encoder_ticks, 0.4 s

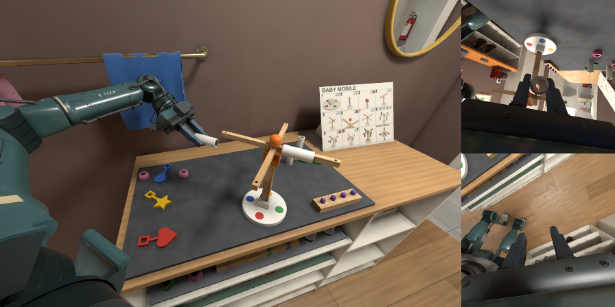R joints 135 60 -107 106 -64 101 16, 401 -287 1158, 7 5 -100, 50 -87 0, 42. L joints 103 74 -101 84 -35 81 98, 459 329 1057, 4 -79 -61, 100 5 1, 26. Torso joints 382. Base. Head 28 36. Camera 107 41 1327, 72 38 -58, 47 -88 0
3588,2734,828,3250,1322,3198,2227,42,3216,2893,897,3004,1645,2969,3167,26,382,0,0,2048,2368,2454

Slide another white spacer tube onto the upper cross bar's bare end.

3588,2734,828,3250,1322,3198,2227,42,3237,2861,919,2971,1657,3005,3196,0,382,0,0,2048,2367,2453
